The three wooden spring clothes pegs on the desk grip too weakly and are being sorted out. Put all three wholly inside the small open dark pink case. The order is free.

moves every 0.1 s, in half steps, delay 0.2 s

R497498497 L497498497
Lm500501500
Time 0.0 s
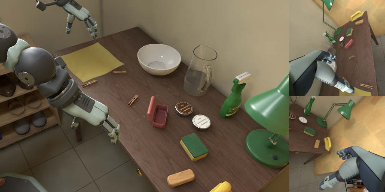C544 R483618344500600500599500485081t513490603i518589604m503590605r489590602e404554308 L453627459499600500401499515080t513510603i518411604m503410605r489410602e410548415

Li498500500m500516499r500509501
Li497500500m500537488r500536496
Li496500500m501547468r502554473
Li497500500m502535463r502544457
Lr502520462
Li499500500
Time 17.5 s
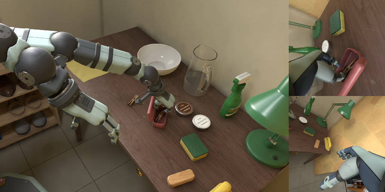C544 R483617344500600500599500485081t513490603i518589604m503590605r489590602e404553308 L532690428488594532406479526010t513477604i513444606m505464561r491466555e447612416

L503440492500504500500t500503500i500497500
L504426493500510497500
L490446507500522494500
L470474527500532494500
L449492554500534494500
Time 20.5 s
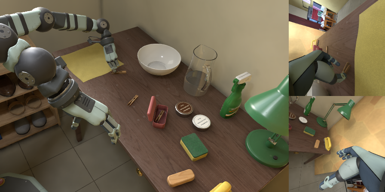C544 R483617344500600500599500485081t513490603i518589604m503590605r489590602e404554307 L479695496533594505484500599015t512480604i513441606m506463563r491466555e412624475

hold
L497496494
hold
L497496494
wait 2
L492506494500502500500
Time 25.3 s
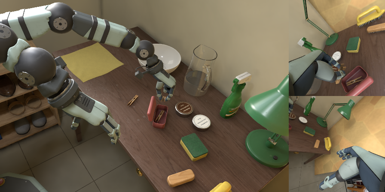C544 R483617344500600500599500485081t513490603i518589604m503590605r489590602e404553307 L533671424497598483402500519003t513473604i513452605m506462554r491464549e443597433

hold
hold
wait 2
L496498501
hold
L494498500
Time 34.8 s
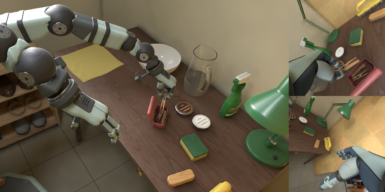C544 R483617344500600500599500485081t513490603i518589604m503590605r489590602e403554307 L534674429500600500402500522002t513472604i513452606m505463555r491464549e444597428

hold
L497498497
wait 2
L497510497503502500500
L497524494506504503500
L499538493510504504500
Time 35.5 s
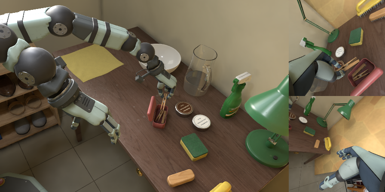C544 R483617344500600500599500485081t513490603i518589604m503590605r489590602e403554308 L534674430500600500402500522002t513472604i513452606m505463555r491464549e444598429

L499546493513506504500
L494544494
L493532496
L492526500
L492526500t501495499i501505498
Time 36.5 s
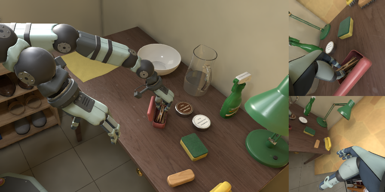C544 R483617344500600500599500485081t513490603i518589604m503590605r489590602e403554308 L533692429497600507403495526003t513473605i513451606m505463555r491464549e446611426

Lt500503500i499497500
Lt500505500i499494500m500500502r500501502
Lt500504500m500501503r500501504
Lt500501500m500500503r500502505
L496494499i500499499r500501504
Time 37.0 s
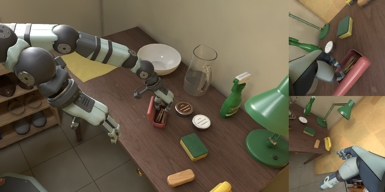C544 R483617344500600500599500485081t513490603i518589604m503590605r489590602e403554307 L533692429497600508404495526008t513476605i513448606m505463555r491464549e446612426

L497486497m500500502r500501503
L499472499m500500502
L499448501t500503500i500496500m500500502
L492432508t500507500i500493500m500500502
L475434528t500510500i500490500m500500502
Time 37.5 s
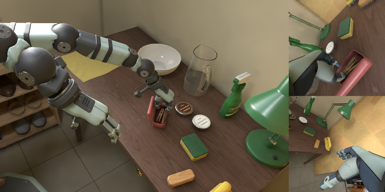C544 R483617344500600500599500485081t513490603i518589604m503590605r489590602e403554308 L533689429497600508404495526011t513477605i513445605m505463559r491466555e446610426

L458446551t500509500i500491500
L452458559m500500501
L452466557
L465476541
L477484523
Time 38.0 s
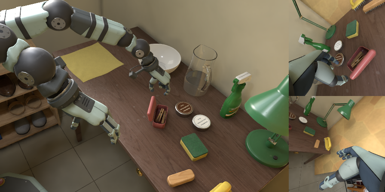C544 R482617344500600500599500485081t513490603i518589604m503590605r489590602e403554308 L527674439497600508403495526027t512488605i513433605m505463562r491466555e442592431

L489492508500500500500
hold
hold
hold
hold
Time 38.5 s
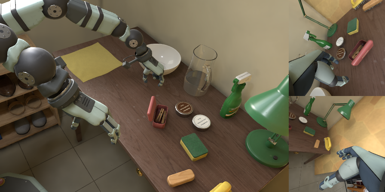C544 R483617344500600500599500485081t513490603i518589604m503590605r489590602e404554307 L522671446497600508403495526028t512489605i513432605m505463562r491466555e440586434

L496496499
hold
hold
hold
hold
hold
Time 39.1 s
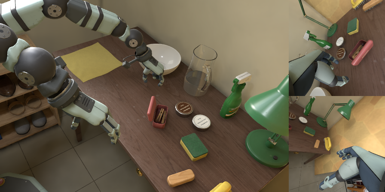C544 R483617344500600500599500485081t513490603i518589604m503590605r489590602e404554307 L522670446497600508403495526028t512489605i513432605m505463562r491466555e439586434

hold
hold
hold
hold
hold
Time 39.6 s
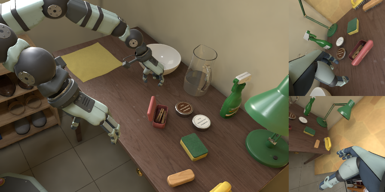C544 R483617344500600500599500485081t513490603i518589604m503590605r489590602e403554307 L522670446497600508403495526028t512489605i513432605m505463562r491466555e439586434

done
